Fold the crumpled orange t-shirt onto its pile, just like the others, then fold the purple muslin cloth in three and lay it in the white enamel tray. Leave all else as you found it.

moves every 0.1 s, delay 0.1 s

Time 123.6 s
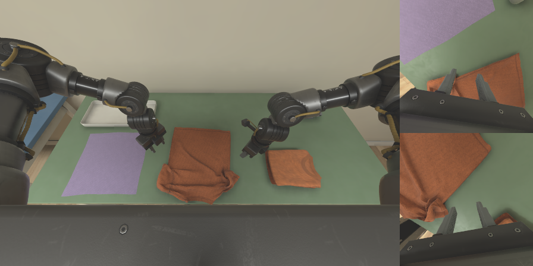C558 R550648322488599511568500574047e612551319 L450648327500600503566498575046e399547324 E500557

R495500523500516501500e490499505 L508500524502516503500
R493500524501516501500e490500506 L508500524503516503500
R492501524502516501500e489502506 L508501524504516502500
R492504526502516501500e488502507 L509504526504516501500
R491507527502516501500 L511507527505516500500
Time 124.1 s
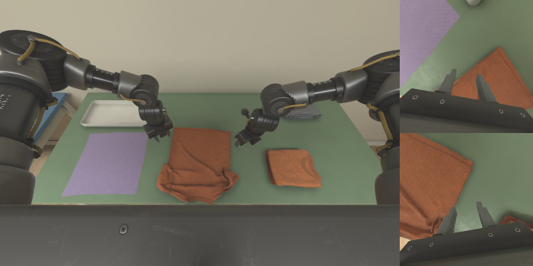C558 R547648334490598515586501551047e607551321 L454649340496600509586499552046e407545327 E500557

R489511528502516502500 L513511528505516500500
R488513529502516502500 L513513529505516500500
R489516529502516502500 L513516528505516500500e514508503
R490516527502516502500 L512517526506516499500
R491517524503517502500 L512517523506516499500
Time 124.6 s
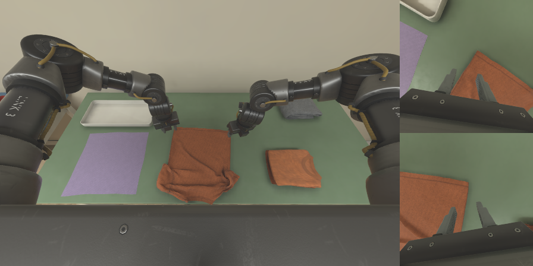C558 R541654349493598521597502524047e599556325 L461654354499599517597497525046e414549328 E500557

R492517521503516502500 L510517520505516500500e506518500
R495516516502515501500 L508515516505515500500e499519498
R497515511502512501500 L505515512504513500500
R498513508502507501500 L502514507503508499500
R499513505 L502513505
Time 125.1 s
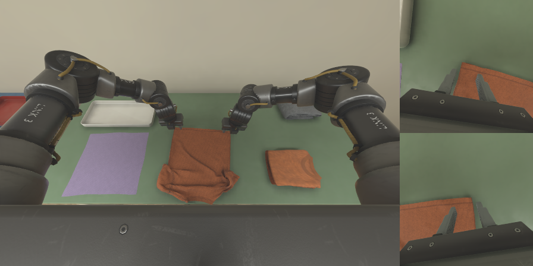C558 R538663358496597525600505497047e591564326 L465664364505597524600495498046e417557328 E500557

R500512504 L501512504
R500513503500500500500 L501512503
R500510502 L500510502
R500507501 L500507500
L500503499
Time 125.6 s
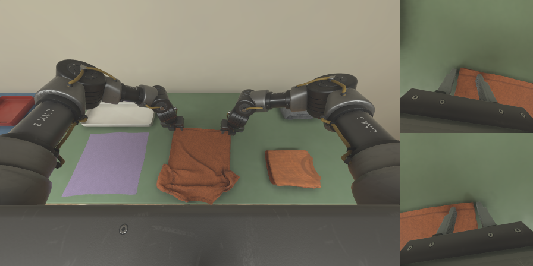C558 R537670361496596526600505494047e589569326 L466669366507596526600494495046e418562328 E500557

hold
hold
R499501500500500500497 L501501499499500500497
R498501500 L502501499499500500496
R497501500 L503501499
